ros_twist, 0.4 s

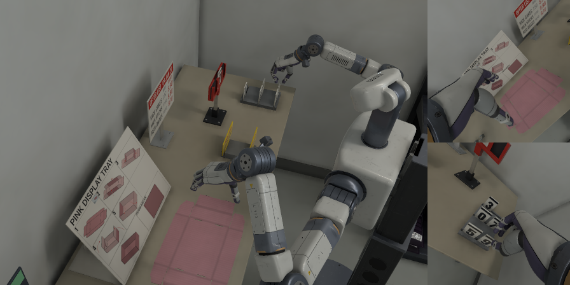R 533 -472 954, 4 1 -100, 96 28 4, 16, tips 15 31 124, 23 63 126, 6 62 125, -10 40 66, -22 39 59. L 368 385 1185, 0 0 -100, -100 0 0, 96, tips 15 12 123, 21 -106 124, 4 -106 125, -13 -107 122, -28 -104 102. Base. Camera -9 1149 2219, 33 -63 -70, -86 -50 4

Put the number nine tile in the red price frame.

right_twist: {linear: {x: 0.000, y: 0.000, z: -0.052}, angular: {x: 0.00, y: 0.00, z: 0.00}}
right_gripper: {position: 0.010}
right_thumb: {thumb_x: 0.000, thumb_y: 0.010, thumb_z: 0.000}
right_index: {index_x: 0.000, index_y: -0.017, index_z: -0.003}
right_middle: {middle_x: 0.000, middle_y: -0.011, middle_z: -0.001}
right_ring: {ring_x: 0.000, ring_y: 0.000, ring_z: 0.000}
right_little: {little_x: 0.000, little_y: 0.000, little_z: 0.000}
left_twist: {linear: {x: 0.000, y: 0.000, z: 0.000}, angular: {x: 0.00, y: 0.00, z: 0.00}}
left_gripper: {position: 0.096}
left_thumb: {thumb_x: 0.000, thumb_y: 0.000, thumb_z: 0.000}
left_index: {index_x: 0.000, index_y: 0.000, index_z: 0.000}
left_middle: {middle_x: 0.000, middle_y: 0.000, middle_z: 0.000}
left_ring: {ring_x: 0.000, ring_y: 0.000, ring_z: 0.000}
left_little: {little_x: 0.000, little_y: 0.000, little_z: 0.000}
cmd_vel: {linear: {x: 0.000, y: 0.000}, angular: {z: 0.000}}
